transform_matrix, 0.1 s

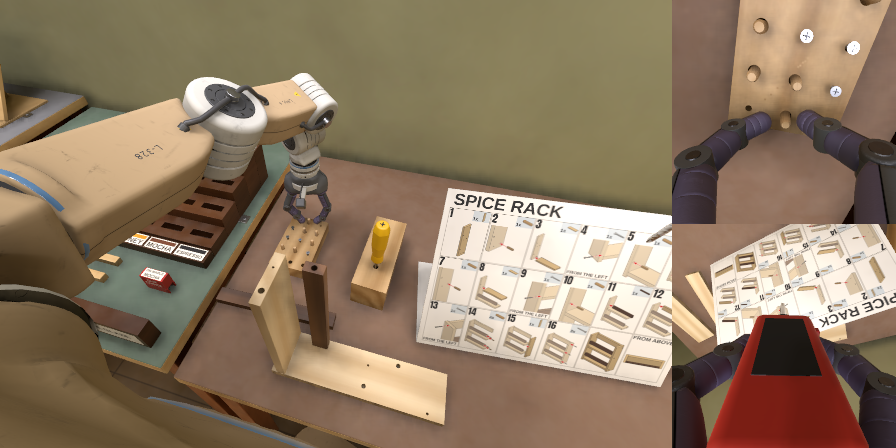R 448 -147 444, 25 1 -97, 10 99 3, 34, tips 0 -26 145, 0 25 146. L 508 371 48, 0 1 -100, -49 87 1, 18, tips 0 18 146, 0 -17 147. Base. Camera 89 42 618, 57 35 -74, 52 -86 0
right matrix: -0.963 0.101 0.249 0.448 0.105 0.994 0.005 -0.147 -0.247 0.031 -0.968 0.444; gripper: 0.034; thumb: 0.000 -0.026 0.145; index: 0.000 0.025 0.146
left matrix: -0.870 -0.493 -0.001 0.508 -0.493 0.870 0.008 0.371 -0.003 0.007 -1.000 0.048; gripper: 0.018; thumb: 0.000 0.018 0.146; index: 0.000 -0.017 0.147
base: 0.000 0.000 0.000

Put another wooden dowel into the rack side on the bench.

right matrix: -0.963 0.100 0.249 0.448 0.105 0.994 0.005 -0.147 -0.247 0.030 -0.969 0.445; gripper: 0.019; thumb: 0.000 0.013 0.124; index: 0.000 -0.027 0.111
left matrix: -0.870 -0.493 -0.001 0.508 -0.493 0.870 0.007 0.371 -0.002 0.007 -1.000 0.048; gripper: 0.013; thumb: 0.000 0.013 0.146; index: 0.000 -0.012 0.147
